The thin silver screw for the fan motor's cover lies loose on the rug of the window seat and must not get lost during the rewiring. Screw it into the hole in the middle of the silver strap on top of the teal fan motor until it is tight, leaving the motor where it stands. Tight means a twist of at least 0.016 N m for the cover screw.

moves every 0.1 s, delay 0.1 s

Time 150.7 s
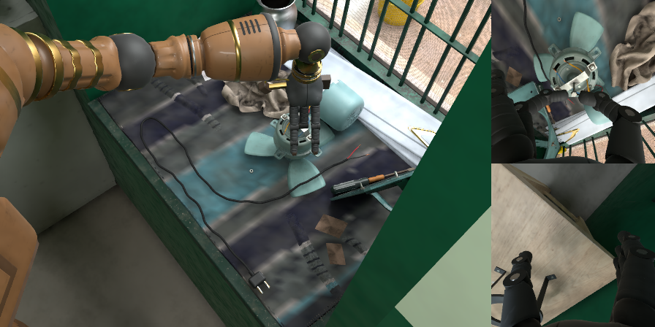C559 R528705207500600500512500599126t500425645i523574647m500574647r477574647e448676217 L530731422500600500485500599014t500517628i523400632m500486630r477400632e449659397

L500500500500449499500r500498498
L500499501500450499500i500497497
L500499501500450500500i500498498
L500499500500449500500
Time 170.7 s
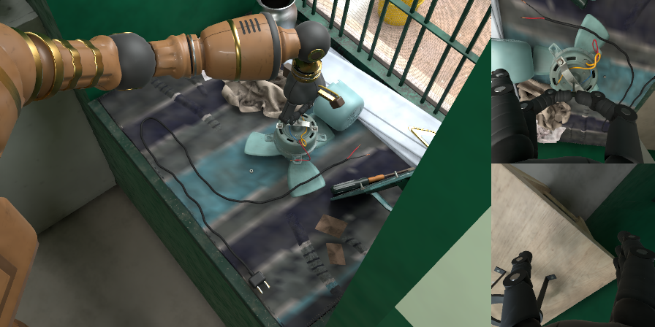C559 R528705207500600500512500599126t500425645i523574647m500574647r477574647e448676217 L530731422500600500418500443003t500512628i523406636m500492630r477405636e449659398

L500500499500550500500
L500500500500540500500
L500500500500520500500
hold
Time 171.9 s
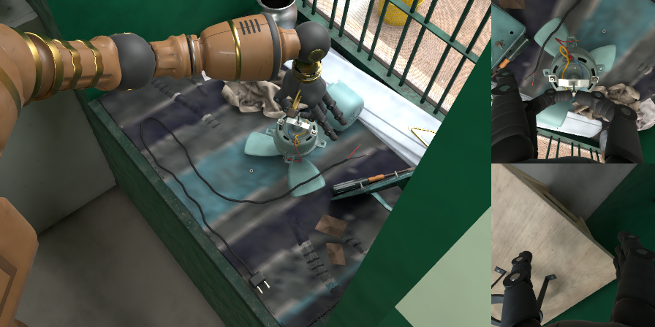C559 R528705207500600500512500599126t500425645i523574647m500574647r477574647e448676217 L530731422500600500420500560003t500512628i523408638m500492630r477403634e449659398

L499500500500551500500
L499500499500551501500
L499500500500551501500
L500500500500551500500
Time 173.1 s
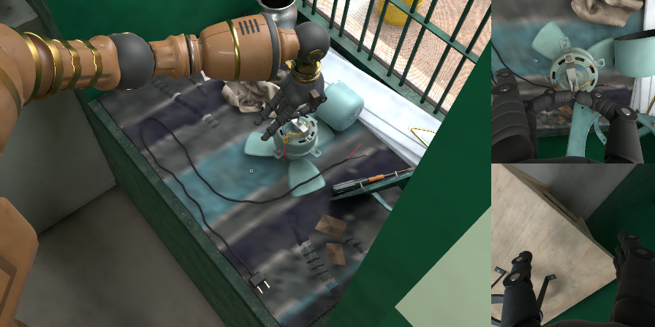C559 R528705207500600500512500599126t500425645i523574647m500574647r477574647e448676217 L530731422500600500592500540003t500512628i523408638m500492630r477403634e449659398

hold
L499500500500498500500t500498499i500496497m500503498
L499500500500496500500t500499500i500499499m500501500
L500500500500493500500t500501500i500499500m500499500
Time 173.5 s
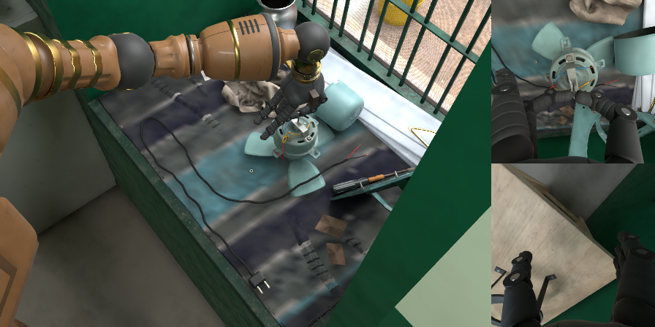C559 R528705207500600500512500599126t500425645i523574647m500574647r477574647e448676217 L530731422500600500591500541003t500512628i523408638m500491630r477403634e449659398

L500500500500487500500t500503500m500498500
L500500500500471500500t500504500i500499499m500496500
L500500500500457500500t500504500i500500501m500496500
L500500500500451500500i500501501m500496500
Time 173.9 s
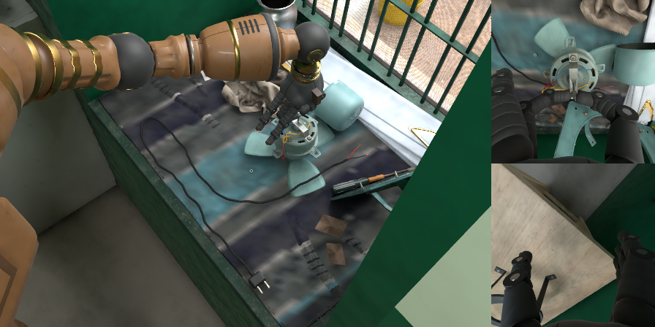C559 R528705207500600500512500599126t500425645i523574647m500574647r477574647e448676217 L530731422500600500579500562007t500514628i523408638m500489630r477403634e449659398

L500500500500449500500i500495496r500497497
L501499500500449500500r500496496
L501499500500449500500i500495496
L500500500500449500500i500496497r500494495
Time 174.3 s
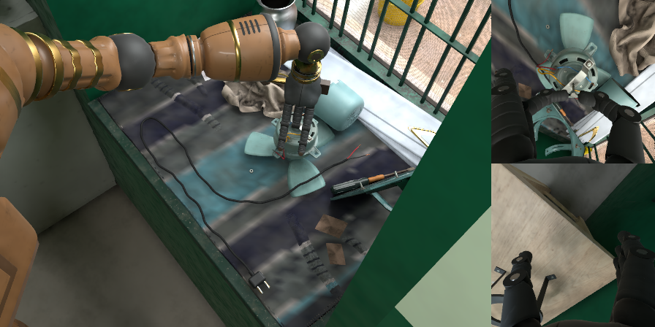C559 R528705207500600500512500599126t500425645i523574647m500574647r477574647e448676217 L530731422500600500505500600013t500516628i523407637m500486630r477404635e450659397

L500500500500450500500i500496497
L500499500501450500500t500500501i500496497r500493494
L500499500501449500500i500496496r500497497
L500500500500449499500i500496496
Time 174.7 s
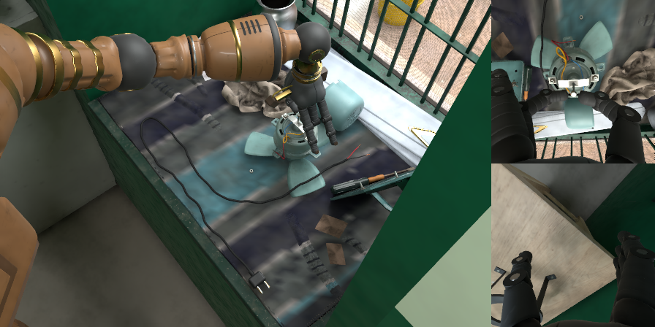C559 R528705207500600500512500599126t500425645i523574647m500574647r477574647e448676217 L530731422499600501434499575014t500516629i523403634m500486630r477398630e450659397

L500499500500449499500
L500499501500449500500i500494495
L500500501500450500500
L500500500500450500500
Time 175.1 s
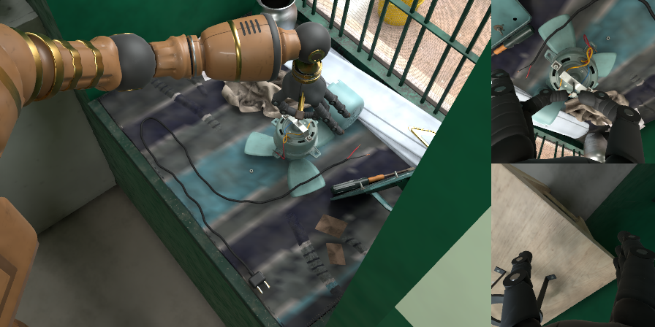C559 R528705207500600500512500599126t500425645i523574647m500574647r477574647e448676217 L530731422500600500401500516014t500516629i523403634m500486630r477398629e450659397

L499500500500449500500
L499499500500449500500
L499499501500449499500
L499499501500449499500
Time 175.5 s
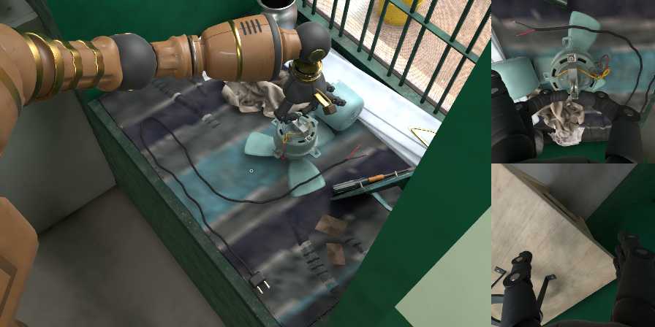C559 R528705207500600500512500599126t500425645i523574647m500574647r477574647e448676217 L530732422500600500418500443014t500516629i523398630m500486630r477397629e450659397

L499500500500450500500
L500500500500450500500
L500500500500449500500
L499499500500449500500
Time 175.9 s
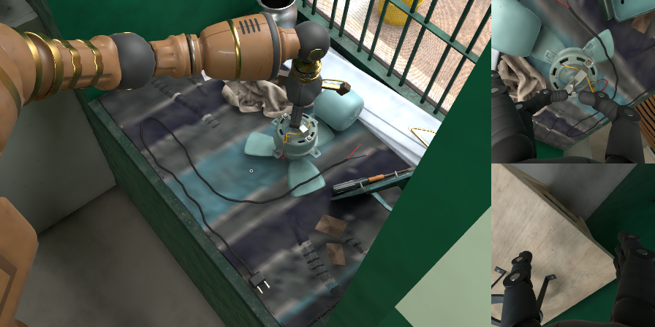C559 R528705207500600500512500599126t500425645i523574647m500574647r477574647e448676217 L530732422500600500481500402014t500516629i523398629m500486630r477397629e449659398

L499499499500450500500
L499500499500450500500
L499500500500449500500
L500500500500462500500
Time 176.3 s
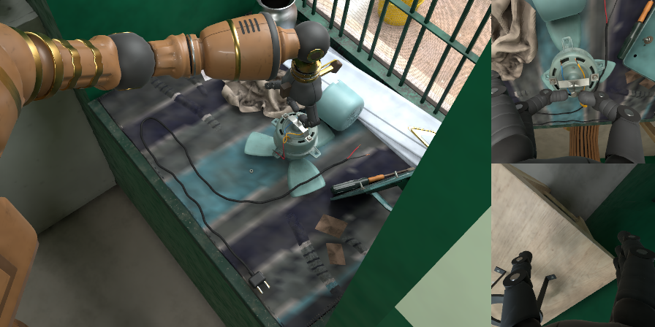C559 R528705207500600500512500599126t500425645i523574647m500574647r477574647e448676217 L530731422500600500555500417014t500516629i523398629m500486630r477397629e449659398

L500500500500484500500
L500500499500497500500
hold
L499499500t500499500
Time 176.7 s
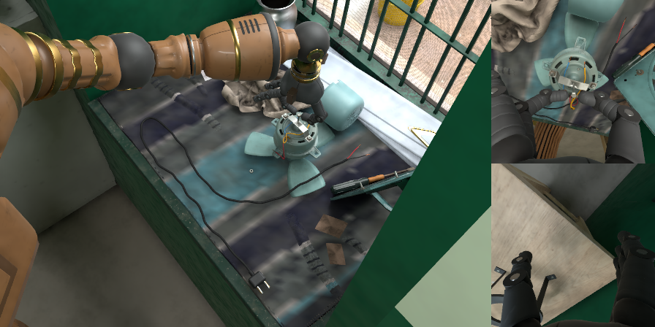C559 R528705207500600500512500599126t500425645i523574647m500574647r477574647e448676217 L530732422500600500580500440014t500516629i523398629m500486630r477397629e449659398

L499499500500500500500t500495500m500505500
L500499500500499500500
L500500500t500495500
L500500500500501500500t500496500m500505500
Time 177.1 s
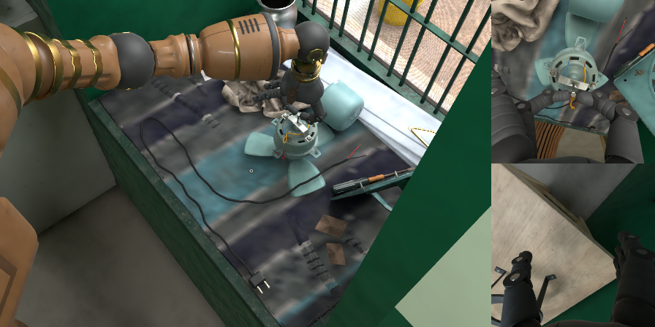C559 R528705207500600500512500599126t500425645i523574647m500574647r477574647e448676217 L530731422500600500581500441006t500512629i523398629m500489630r477397629e449659398

L500500500500503500500t500501499m500501499
L499500500500504500500t500498498i500501501m500506497r500503503
L500500500500516500500t500495496i500505504m500510494r500506505
L500500501500535500500t500493495i500508507m500512493r500506505
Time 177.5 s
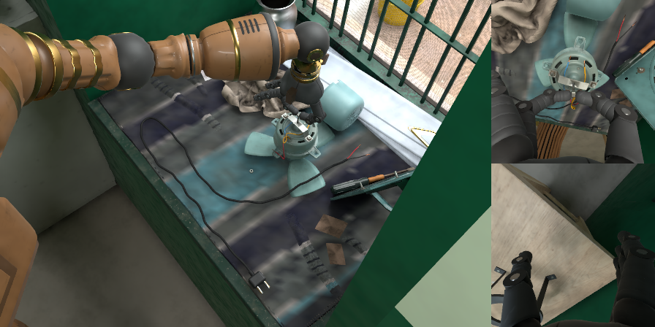C559 R528705207500600500512500599126t500425645i523574647m500574647r477574647e448676217 L530731422500600500576500435004t500512629i523398630m500491630r477398630e449659398

L500500500500547500500t500495497m500508495r500506505
L500500500500550500500t500497499i500506505m500505498r500506505
L500500500500550500500t500498499i500502501m500504498r500506504
L500500500500549500500i500499499r500501501
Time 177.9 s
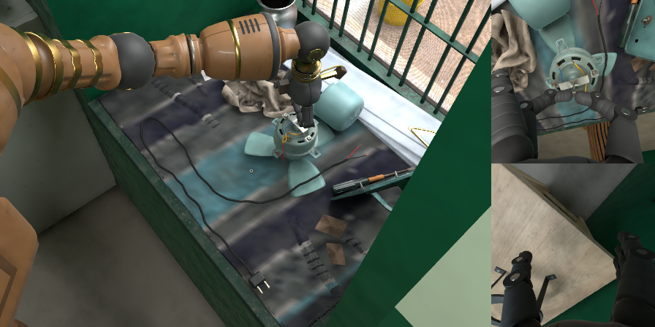C559 R528705207500600500512500599126t500425645i523574647m500574647r477574647e448676217 L530731422500600500507500400003t500511628i523406637m500492630r477407637e449659398

L501500500500549500500
L501500500500550500500i500496497r500499499
L500500500500550500500i500495496r500497498
L500500500500550500500
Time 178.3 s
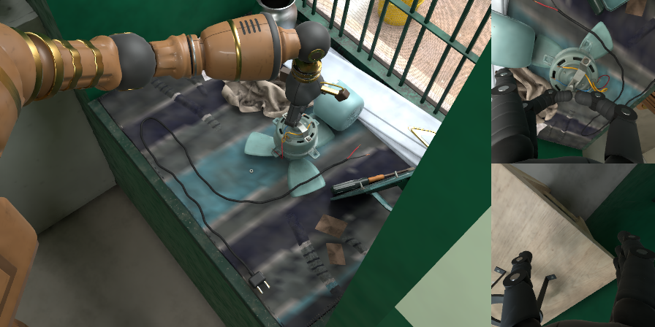C559 R528705207500600500512500599126t500425645i523574647m500574647r477574647e448676217 L530731422500600500437500422003t500511628i523407637m500492630r477406637e449659397

L500500500500550500500r500499499
L500500499500550500500r500500499
L500500499500549500500
L500500500500540500500r500502501
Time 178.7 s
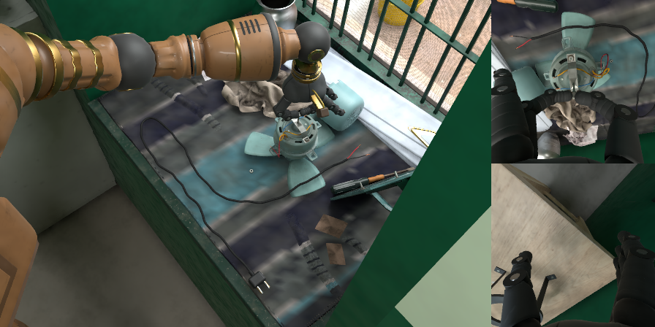C559 R528705207500600500512500599126t500425645i523574647m500574647r477574647e448676217 L530731422500600500402500478003t500511628i523406637m500492630r477405635e449659397

L500500500500520500500
L500500500500505500500
hold
hold
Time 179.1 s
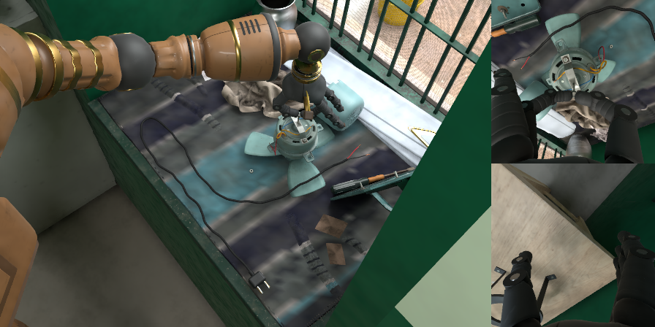C559 R528705207500600500512500599126t500425645i523574647m500574647r477574647e448676217 L531731422500600500400500505003t500511628i523406637m500492630r477407636e449659397

L500500500500521500500
L500500500500543500500
L499500499500551500500
L499500499500551500500
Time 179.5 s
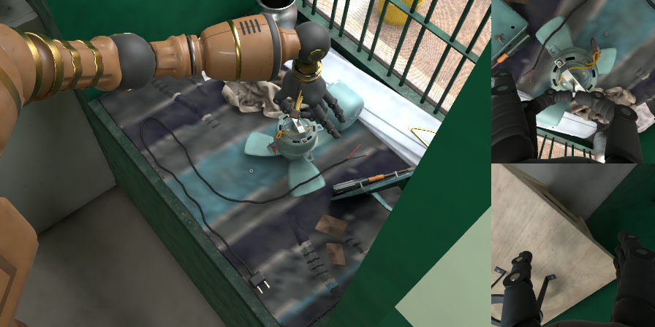C559 R528705207500600500512500599126t500425645i523574647m500574647r477574647e448676217 L531731422500600500411500545003t500511628i523406637m500492630r477407636e449659397

L500500500500551500500
L500500500500551501500
L499500500500551501500
L499500500500551500500
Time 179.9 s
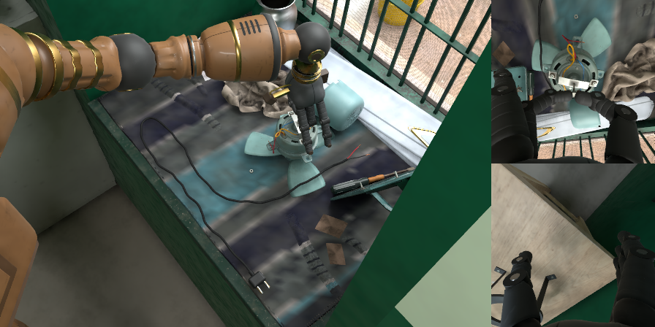C559 R528705207500600500512500599126t500425645i523574647m500574647r477574647e448676217 L530731422500600500469500595003t500512628i523406637m500492630r477407636e449659397

L499500500500551500500
L499500500500550500500
L500500500500550500500
L500500501500551500500
